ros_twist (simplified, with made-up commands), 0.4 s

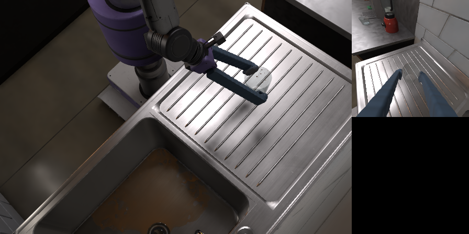R 608 1 407, 34 47 -81, 81 -59 0, 81. Camera 906 -514 1542, -33 21 -92, 72 68 -10

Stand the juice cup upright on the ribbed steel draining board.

twist: {linear: {x: 0.000, y: 0.021, z: -0.080}, angular: {x: 0.00, y: 0.01, z: 0.03}}
gripper: {position: 0.076}
